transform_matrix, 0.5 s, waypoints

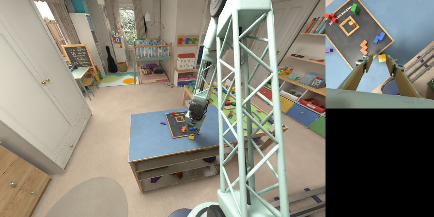R 612 -164 98, 23 -15 -96, -73 -68 -7, 54. Camera 65 194 816, 77 -15 -62, -19 -98 0
matrix: 0.642 -0.732 0.229 0.612 -0.720 -0.678 -0.149 -0.164 0.264 -0.069 -0.962 0.098; gripper: 0.054

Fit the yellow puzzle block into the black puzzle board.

matrix: 0.813 -0.539 0.220 0.604 -0.521 -0.842 -0.138 -0.173 0.260 -0.002 -0.966 0.062
